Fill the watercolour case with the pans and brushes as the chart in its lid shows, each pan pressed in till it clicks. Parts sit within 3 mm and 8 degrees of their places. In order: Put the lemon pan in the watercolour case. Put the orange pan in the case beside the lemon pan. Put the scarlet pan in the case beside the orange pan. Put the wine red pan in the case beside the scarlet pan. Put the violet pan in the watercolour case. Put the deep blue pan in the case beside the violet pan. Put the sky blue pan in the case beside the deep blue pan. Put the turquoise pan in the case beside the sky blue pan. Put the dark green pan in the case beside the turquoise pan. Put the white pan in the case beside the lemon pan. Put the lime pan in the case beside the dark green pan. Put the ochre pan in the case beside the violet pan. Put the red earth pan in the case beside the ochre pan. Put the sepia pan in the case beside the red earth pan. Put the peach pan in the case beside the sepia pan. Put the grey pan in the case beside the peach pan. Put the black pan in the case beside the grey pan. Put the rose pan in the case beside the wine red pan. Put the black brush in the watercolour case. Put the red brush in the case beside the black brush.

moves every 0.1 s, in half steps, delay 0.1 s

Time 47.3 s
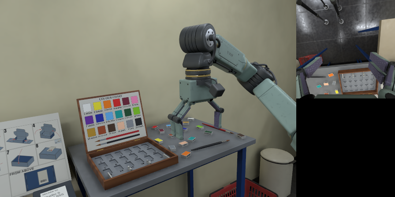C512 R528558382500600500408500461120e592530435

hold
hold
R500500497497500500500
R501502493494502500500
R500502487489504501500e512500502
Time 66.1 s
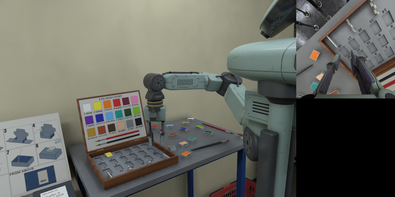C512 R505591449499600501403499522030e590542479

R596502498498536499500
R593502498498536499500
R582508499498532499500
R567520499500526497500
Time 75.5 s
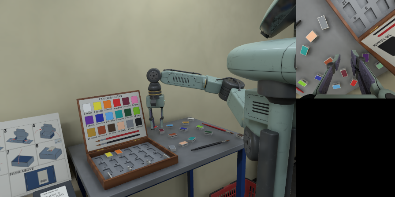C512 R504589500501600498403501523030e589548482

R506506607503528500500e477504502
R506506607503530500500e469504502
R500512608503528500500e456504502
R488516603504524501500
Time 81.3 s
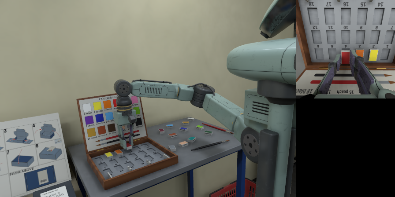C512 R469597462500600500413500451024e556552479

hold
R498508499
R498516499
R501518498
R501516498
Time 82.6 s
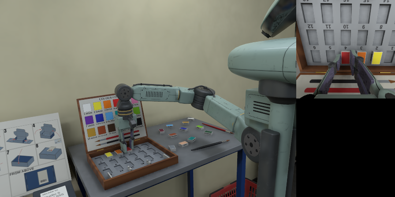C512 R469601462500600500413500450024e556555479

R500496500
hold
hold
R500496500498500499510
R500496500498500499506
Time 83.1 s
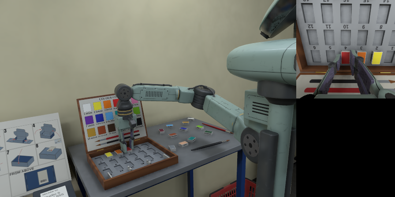C512 R469601462500600500413500450024e556554479

R500496500
hold
R500494500
R500480500
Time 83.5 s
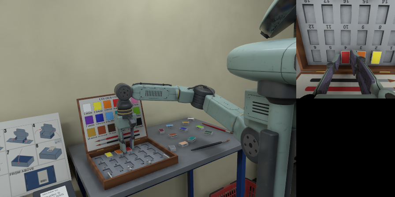C512 R468600462500600500413500450030e556554479

R513466500
R536454504
R560456519500502500500
R577470539500506500500e576484512
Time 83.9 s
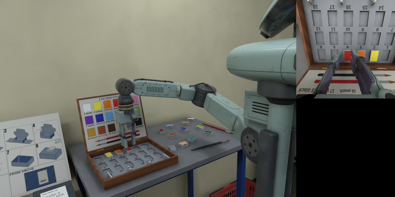C512 R473593463500600500413500450030e562551480

R582484555500510500500e586492513
R583492560498510499500e583500511
R582496565500510497500e583500505
R581498569500512497500e583480495
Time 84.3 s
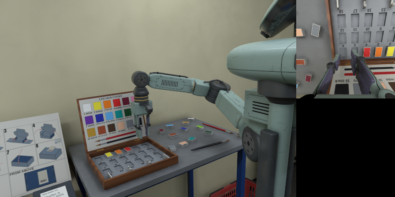C512 R491589474500600499410500456030e581550482

R570500575498514499500e572476490
R557500588500516500500
R543504595501518498500
R536504596501518498500
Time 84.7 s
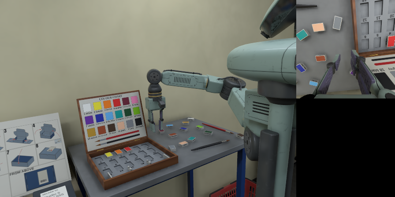C512 R506589494500600499405500468030e593548481

R530506597500518500500
R525510600502518501500e497506503
R513518593503518500500e483504504
R497526574503514500500e474510506
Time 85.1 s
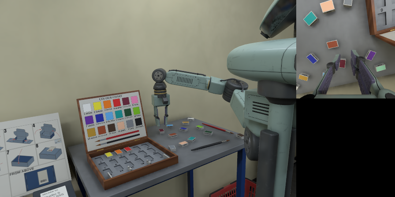C512 R511591513500600499402500479030e593550482

R489528546502510501500e475514508
R492522519
R495516503
R498510499
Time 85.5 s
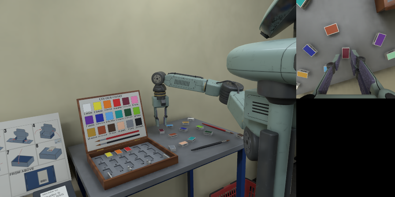C512 R510596521500600499401499485030e590552483

R500506500
hold
hold
hold
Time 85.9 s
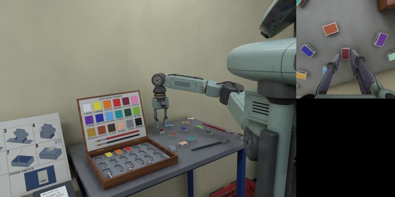C512 R510597521499600500401499485030e590553483

R500514500501500498506
R501528498
R501532498
R500526500
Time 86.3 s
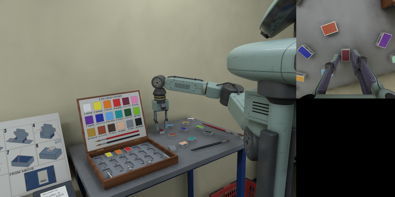C512 R510602521500600500401500485036e591555483

R500516500
hold
hold
hold
R500500500500500500478
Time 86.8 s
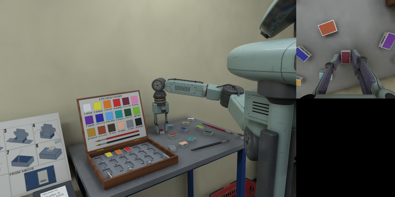C512 R510604521500600500401500485036e591556483

hold
hold
hold
hold
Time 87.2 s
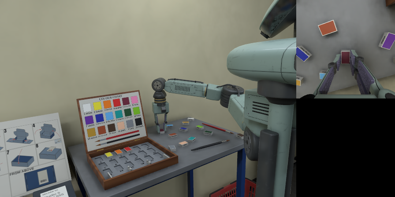C512 R510604521500600500401500485024e591556483

hold
hold
hold
R500494500
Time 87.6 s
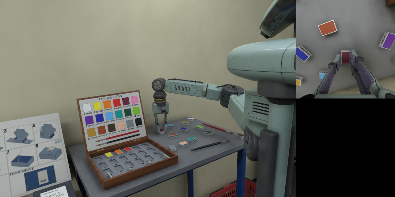C512 R510604521500600500401500485024e591556483

R500484500
R502464491500498500500e498476496
R504442477500496500500e505464491
R499434452500492500500e509464489
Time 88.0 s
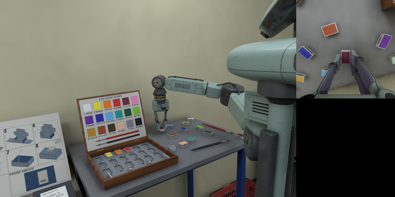C512 R510596518500600500401500484024e592552482

R490448426498486499500e508472491
R481468405498482499500e502480494
R474484399498480499500e498488496
R468494396497480500500e490494499
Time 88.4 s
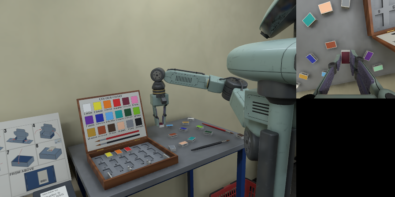C512 R507588500500600501404501472024e593547481

R462500397497480500500e476492500
R451500403497480500500
R439500411497482500500
R427504419500484500500
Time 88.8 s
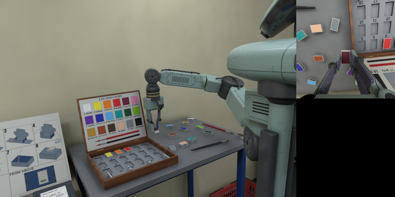C512 R495588477501600500410500457024e585546481

R418510427500486500500e419496496
R421520445499488502500e421500493
R431532470499492502500
R455534491
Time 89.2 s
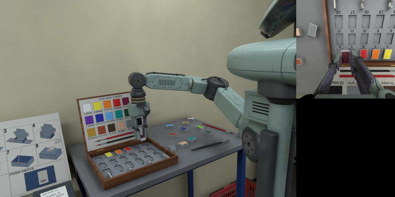C512 R480592468501600500413501451024e568546480

R480528499
R497518500
R502512501
hold
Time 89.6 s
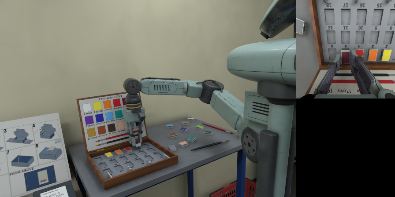C512 R478597467500600499413500451024e566549480

R499504502
hold
R500500500
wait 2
R500508500
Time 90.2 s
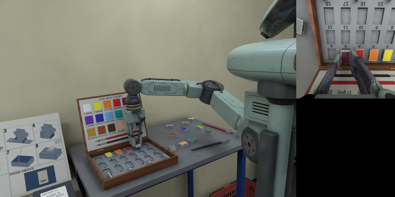C512 R478597468500600499413500451024e566549481

R500516500
R500518500
R502516501
R503516500
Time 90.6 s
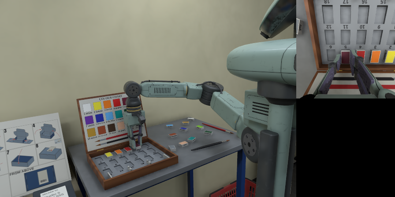C512 R478601468500600500413500451024e566551481

R500518500
R500522500
R500532500500500500500e503508503
R500534500
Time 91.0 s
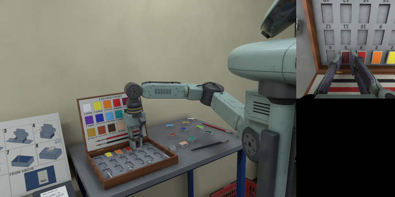C512 R478601468499600500413499451024e567551481

R500532500
R500514500
R500500500
R500496500
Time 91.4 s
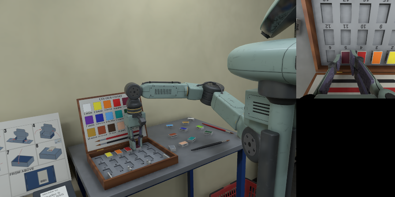C512 R478601468499600500413500451024e567551481

hold
hold
R500494500498500499510
R500494500498500499506
hold
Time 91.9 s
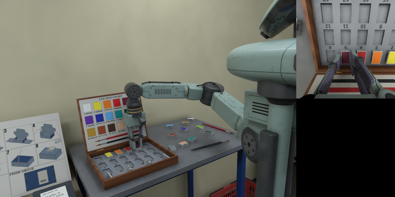C512 R478601468500600500413500451029e567551481

hold
R500496500
R500482500
R512466502500494500500
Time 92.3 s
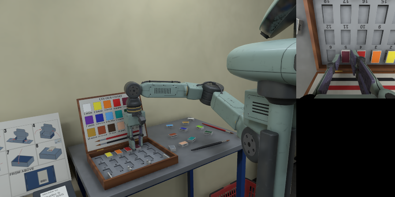C512 R478599468500600500413500451030e567550481

R535458509500482500500
R545462515499472502500e544488504
R543472521499464502500e544494504
R533484523499462502500
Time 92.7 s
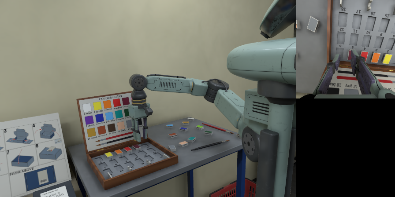C512 R486591470499600499424499436030e574548481

R526494522497462500500
R522498521497460500500
R519500521499462502500
R517500523499462502500e520502501
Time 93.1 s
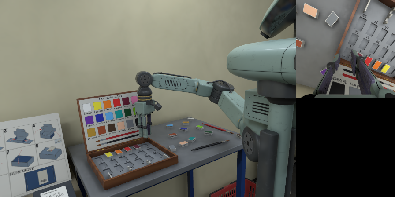C512 R491590476498600497448496415030e579552483

R517500523499460502500e525482495
R516500521499460502500e521488497
R514498520499462504500e517504501
R513500522499462504500e515516505
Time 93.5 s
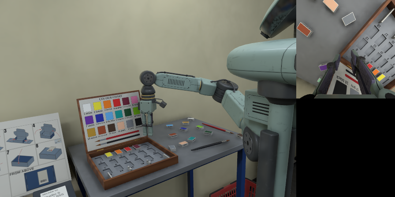C512 R494590480497600495471495404030e584550482

R512500520500460503500e510514503
R512500520500460503500e511500499
R512500520500462503500e515482495
R512500520500462503500e513492498
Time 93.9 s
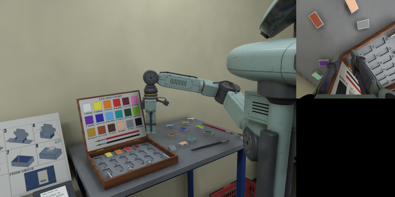C512 R497590484497600494500494400030e586551482

R509498521500462503500e507504501
R509500521499460504500e505514504
R507500519499462504500e505516504
R506500521499462504500e503512503
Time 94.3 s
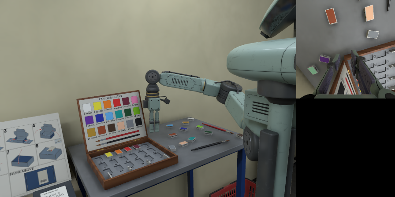C512 R499590488496600493528494404030e588553483

R506500521500460503500e505492497
R506500521502460504500e507482495
R503498521502462504500e504494498
R500500521500462506500e497508503
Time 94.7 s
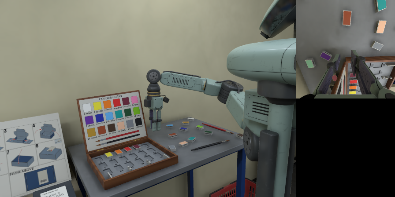C512 R500590493495600492555496416030e589551482

R499502523499460504500e495512503
R496502526499460504500
R495502525502462504500e487506502
R492502525502462504500e490486497
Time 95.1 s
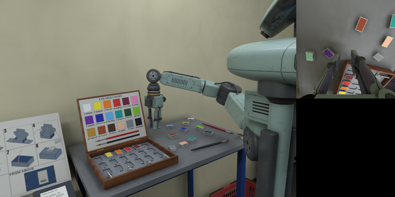C512 R499590498495599489577497436030e587554483

R489500528500462506500e484484497
R480502530499462504500e472496499
R467510532500462503500
R454516529500466503500
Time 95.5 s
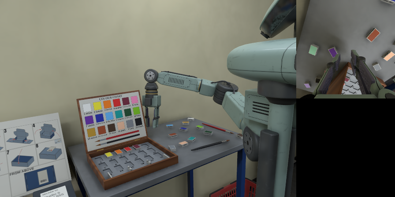C512 R495591504495599487592500460030e580553483

R442520524499474502500
R452520517500486500500
R474520506
R494514500
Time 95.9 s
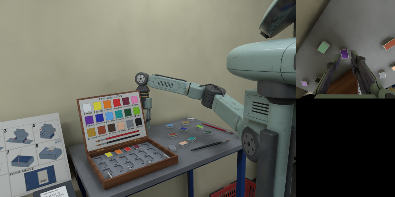C512 R485595508496599486596499472030e569556483

R500510497502500501500
hold
R500502500
hold
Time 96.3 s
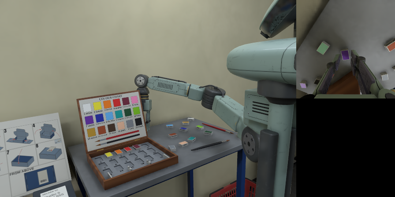C512 R485596508496599487596500472030e569556483

hold
hold
R498514499500500500512
R498528499
R498534499e506510502
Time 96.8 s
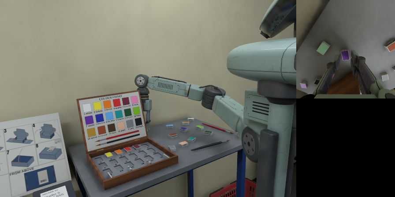C512 R485598508496599487596500472033e570558483

R498528499
R500516497
hold
hold
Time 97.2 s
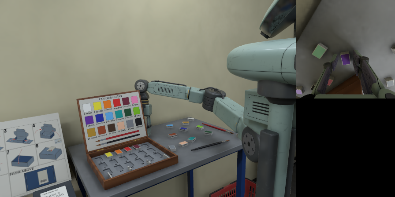C512 R485603507496599487596500472042e571559484

hold
R500500500500500500472
hold
hold
hold
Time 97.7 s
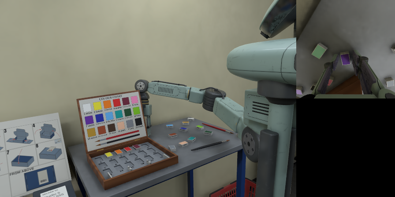C512 R485603507496599487596500472033e571559484

hold
hold
hold
hold
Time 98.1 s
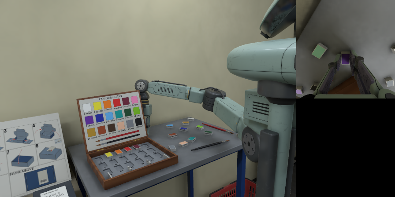C512 R485603507496599487596500472024e570559483

hold
hold
R499496502
R499486502
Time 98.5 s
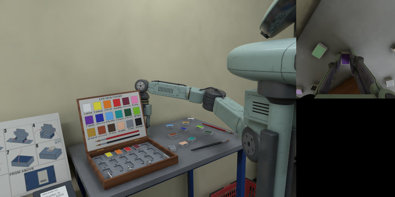C512 R485603507496599487596500472024e570559483

R515470497500504500500
R544456488498512499500
R564450478498522499500
R567450465500530497500e575468496
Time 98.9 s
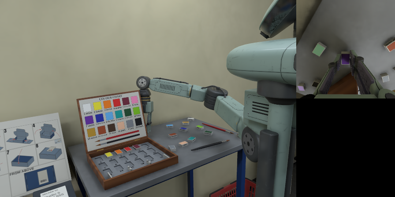C512 R491596506495599487594500466024e578556484

R555458455498536496500e563470494
R536470449500540494500e546472492
R516484448500540494500e528476492
R502492449500538494500e512476492
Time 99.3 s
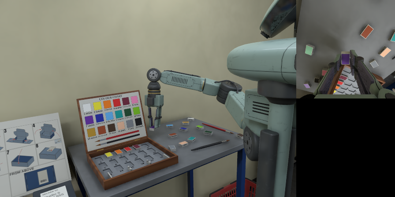C512 R501588496495599489582498442024e590550482

R493496447501540496500
R488498450501540496500
R482498450501538496500
R477500454503538497500
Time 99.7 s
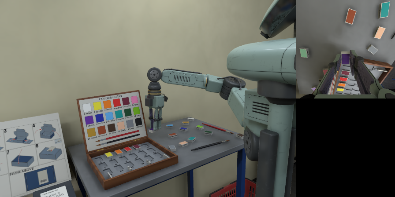C512 R499588485495600492562496421024e589545481

R471500454501540498500e481474492
R467500456501538498500e477472490
R461500456501538498500e466488497
R460502458503538500500e458506503
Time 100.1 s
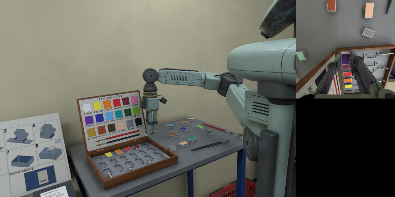C512 R493588476495600495537497407024e584541479

R459502459503540500500
R459502459503540500500
R457500458503540500500e452504498
R457502458502538501500e450510500
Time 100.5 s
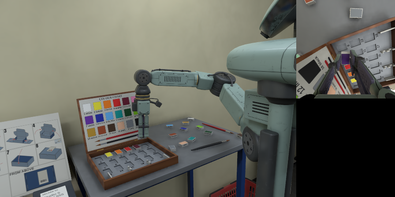C512 R484588467495600499509499400024e574541479

R457502461502538501500e453500494
R459502459502540501500e453504494
R461500459502540501500e450510494
R461502459503538503500
